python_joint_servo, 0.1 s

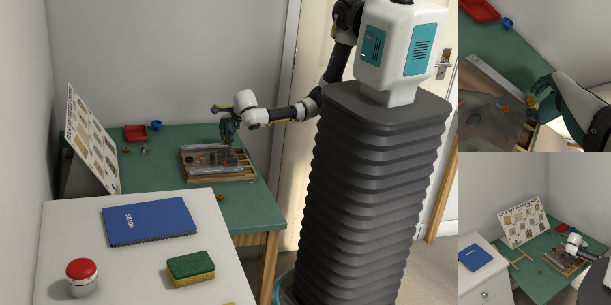R joints -4 9 97 -28 -99 95, 321 -389 67, -1 0 -100, -14 -99 0, 35, tips 15 22 124, 24 72 125, 7 72 125, -10 40 66, -21 39 59. Torso joints 453. Base. Camera 1178 1113 978, -44 -76 -49, -88 47 6
arm.servo_j([-0.063, 0.155, 1.695, -0.494, -1.720, 1.660])
arm.gripper.move(0.035)
arm.move_thumb(0.015, 0.022, 0.124)
arm.move_index(0.024, 0.072, 0.125)
arm.move_middle(0.007, 0.072, 0.125)
arm.move_ring(-0.010, 0.040, 0.066)
arm.move_little(-0.021, 0.039, 0.059)
torso.move(0.453)
base.move(0.000, 0.000, 0.000)

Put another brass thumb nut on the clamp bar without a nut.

arm.servo_j([-0.057, 0.165, 1.759, -0.490, -1.782, 1.627])
arm.gripper.move(0.038)
arm.move_thumb(0.015, 0.020, 0.124)
arm.move_index(0.024, 0.073, 0.125)
arm.move_middle(0.006, 0.074, 0.125)
